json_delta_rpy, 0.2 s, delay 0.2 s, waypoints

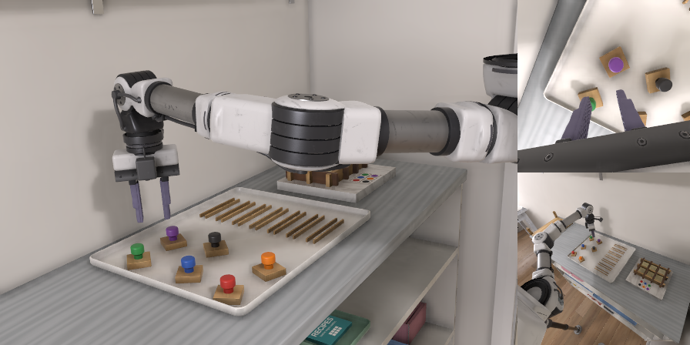R 825 199 87, -1 0 -100, -76 -65 1, 37. Base. Camera 168 886 435, 50 -81 -29, -86 -51 -6

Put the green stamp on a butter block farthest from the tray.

{"arm": {"position": {"x": 6.7, "y": 43.5, "z": -22.0}, "rotation": {"roll": -0.1, "pitch": -0.3, "yaw": 3.3}}, "base": {"forward": -0.5, "left": -0.1, "turn_left": 0.0}}
